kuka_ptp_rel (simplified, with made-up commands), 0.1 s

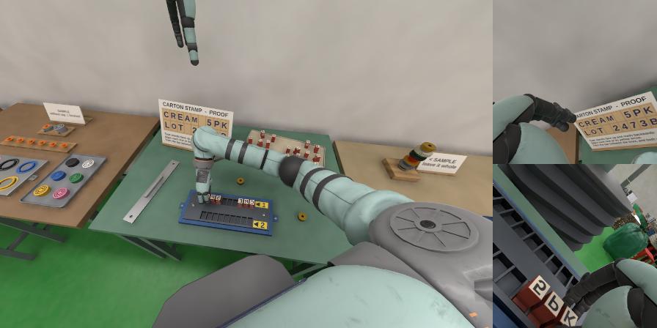R joints 56 19 -47 73 133 -124 -52, 409 -26 42, -2 4 -100, -87 50 4, 14, tips 13 26 104, 21 52 105, 6 52 105. L joints 143 31 -96 77 -101 93 -134, 462 -73 471, 0 0 -100, -100 0 0, 81, tips 13 10 103, 20 -89 104, 5 -89 105. Torso joints 297. Base. Head -23 47. Camera 104 -32 570, 58 -27 -77, -39 -92 3

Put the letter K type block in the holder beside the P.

R: GRIP(17.6)
R: SET_thumb({thumb_x 0.0, thumb_y -1.8, thumb_z 0.1})
R: SET_index({index_x 0.1, index_y 1.5, index_z 0.2})
R: SET_middle({middle_x 0.2, middle_y 1.1, middle_z 0.2})
